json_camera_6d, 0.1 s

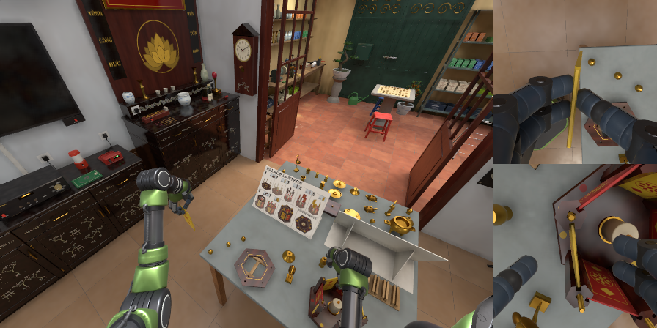R 373 463 802, 16 81 56, 16 54 -82, 61, tips 0 -40 145, 12 39 147, -12 39 147. L -258 182 783, -11 73 68, 69 -44 58, 0, tips 0 8 145, 12 -8 146, -12 -8 146. Base. Head -6 38. Camera 1841, 0 -79 -62
{"right": {"position": [0.373, 0.463, 0.802], "rotation": [0.974, -0.223, 0.044, 0.162, 0.543, -0.824], "gripper": 0.061, "thumb": [0.000, -0.040, 0.145], "index": [0.012, 0.039, 0.147], "middle": [-0.012, 0.039, 0.147]}, "left": {"position": [-0.258, 0.182, 0.783], "rotation": [-0.720, -0.528, 0.451, 0.686, -0.441, 0.579], "gripper": 0.000, "thumb": [0.000, 0.008, 0.145], "index": [0.012, -0.008, 0.146], "middle": [-0.012, -0.008, 0.146]}, "base": [0.000, 0.000, 0.000], "head": [-0.110, 0.660]}

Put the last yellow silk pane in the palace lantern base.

{"right": {"position": [0.336, 0.426, 0.787], "rotation": [0.954, -0.269, 0.130, 0.258, 0.521, -0.814], "gripper": 0.062, "thumb": [0.000, -0.040, 0.145], "index": [0.012, 0.039, 0.147], "middle": [-0.012, 0.039, 0.147]}, "left": {"position": [-0.259, 0.182, 0.783], "rotation": [-0.720, -0.528, 0.451, 0.686, -0.441, 0.579], "gripper": 0.000, "thumb": [0.000, -0.005, 0.139], "index": [0.012, 0.006, 0.139], "middle": [-0.012, 0.006, 0.140]}, "base": [0.000, 0.000, 0.000], "head": [-0.110, 0.660]}
